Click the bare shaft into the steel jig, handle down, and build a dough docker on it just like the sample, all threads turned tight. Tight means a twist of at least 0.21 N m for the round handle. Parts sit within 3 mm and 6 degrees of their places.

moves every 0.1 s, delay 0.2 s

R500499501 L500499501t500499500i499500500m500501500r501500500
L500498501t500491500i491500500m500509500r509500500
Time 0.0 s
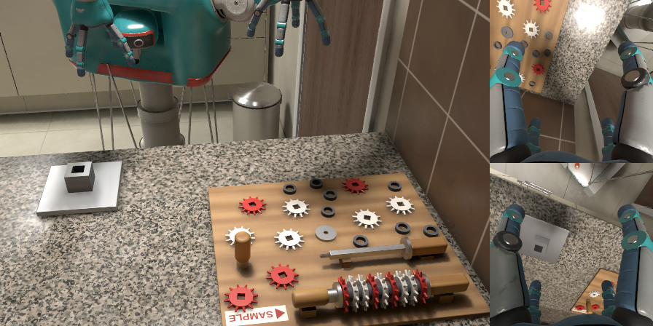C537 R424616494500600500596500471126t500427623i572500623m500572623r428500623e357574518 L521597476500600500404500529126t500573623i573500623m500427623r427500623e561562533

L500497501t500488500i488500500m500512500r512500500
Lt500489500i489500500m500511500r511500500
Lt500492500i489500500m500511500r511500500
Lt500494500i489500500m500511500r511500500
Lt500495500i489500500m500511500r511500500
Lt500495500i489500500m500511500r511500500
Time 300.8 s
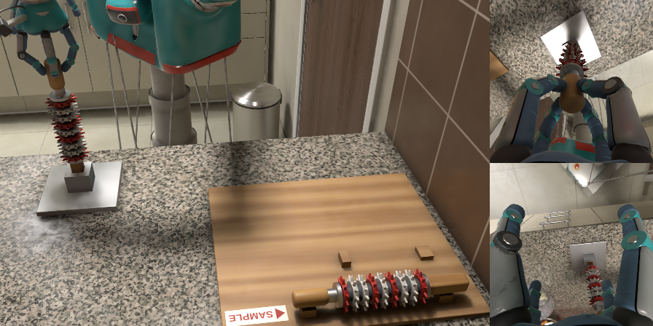C537 R392603512500600500571500429126t500427623i572500623m500572623r428500623e346575561 L414605458500600500405500469022t500517622i516500622m500482622r482500622e485561455

L502497503500555499500
L502497503501555500500
L502497502501556500500
L502497502500556500500
L502497502500555500500e499503499
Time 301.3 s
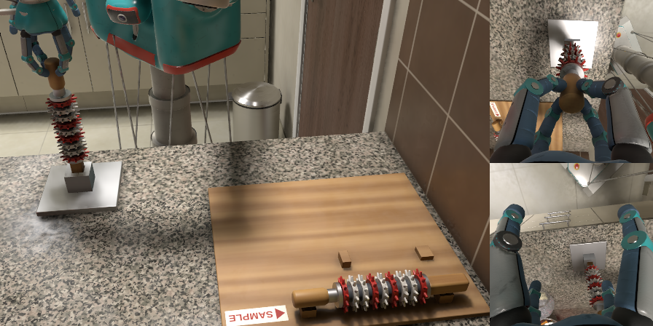C537 R392603512500600500571500429126t500427623i572500623m500572623r428500623e346575561 L414605458500600500425500566021t500517622i517500622m500483622r482500622e485564454

L502498502500555499500
L502497502500556499500
L502497502500556500500
L502498502500555500500
L502497502500555500500e499504499
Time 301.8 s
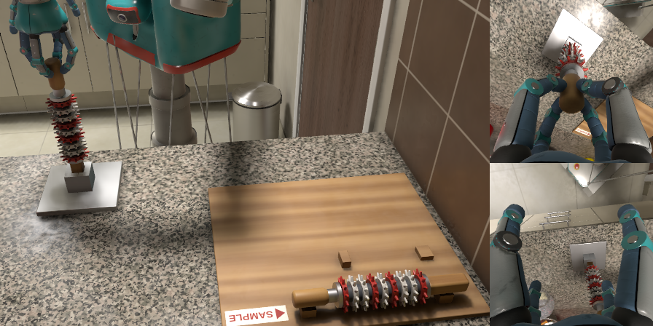C537 R392603512500600500571500429126t500427623i572500623m500572623r428500623e346575561 L414605458500600500530500595021t500517622i516500622m500482622r482500622e484568453

L502497501500556500500
L502498501500556500500
L501498501499544500500
L501498501499522500500i475501484m499528482r527501483
L500498501500507500500t500483490m499529481
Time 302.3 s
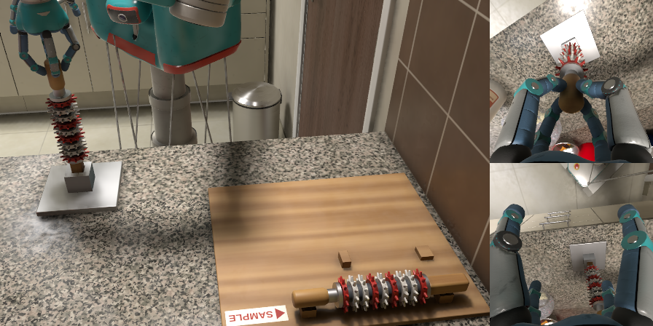C537 R392603512500600500571500429126t500427623i572500623m500572623r428500623e346575561 L414605458500600500597500526021t500516621i516500622m500481622r482500622e483571453

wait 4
L500499501
hold
hold
Lt500491495i486500493m500516492r515500493
Lt500499500i499500500m500501500r501500500
Lt500501500i501500500m500499500r499500500
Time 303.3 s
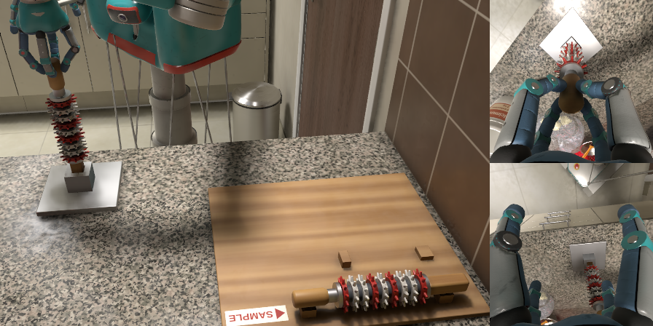C537 R393603513500600500571500429126t500427623i572500623m500572623r428500623e346575561 L414605458500600500599500516021t500516622i517500622m500482622r482500622e483571453

Lt500502500i502500500m500497500r498500500
Lt500503500i503500500m500496500r497500500
Lt500508500i509500500m500492500r492500500
Lt500509500i509500500r491500500
Lt500507501i508500501r494500501
